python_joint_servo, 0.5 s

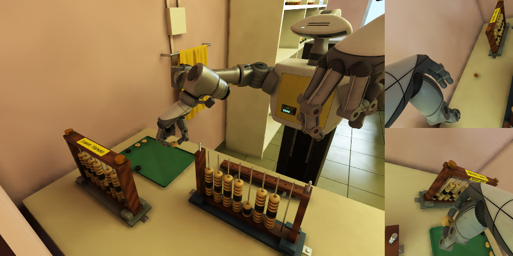R joints 82 55 -63 112 60 -103 96, 687 -198 205, 0 -1 -100, 88 -48 1, 11, tips 17 32 122, 18 69 123, 7 48 69, -11 46 62. L joints 97 58 -47 84 91 -91 21, 702 210 433, 0 0 -100, -87 50 0, 54, tips 13 -16 134, 26 -86 135, 6 -86 135, -11 -44 71. Torso joints 591. Base. Camera 1015 250 577, -59 -64 -49, -71 70 -6
right.servo_j([1.435, 0.963, -1.104, 1.950, 1.046, -1.795, 1.683])
right.gripper.move(0.011)
right.move_thumb(0.017, 0.032, 0.122)
right.move_index(0.018, 0.069, 0.123)
right.move_middle(0.007, 0.048, 0.069)
right.move_ring(-0.011, 0.046, 0.062)
left.servo_j([1.701, 1.015, -0.814, 1.468, 1.584, -1.588, 0.366])
left.gripper.move(0.054)
left.move_thumb(0.013, -0.016, 0.134)
left.move_index(0.026, -0.086, 0.135)
left.move_middle(0.006, -0.086, 0.135)
left.move_ring(-0.011, -0.044, 0.071)
torso.move(0.591)
base.move(0.000, 0.000, 0.000)

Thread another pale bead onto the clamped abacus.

right.servo_j([1.629, 0.834, -1.124, 1.927, 1.182, -1.777, 1.633])
right.gripper.move(0.000)
right.move_thumb(0.016, 0.035, 0.121)
right.move_index(0.019, 0.065, 0.122)
left.servo_j([1.699, 1.015, -0.814, 1.470, 1.584, -1.586, 0.367])
left.move_thumb(0.012, -0.015, 0.134)
left.move_middle(0.007, -0.086, 0.135)
left.move_ring(-0.011, -0.044, 0.072)
torso.move(0.592)
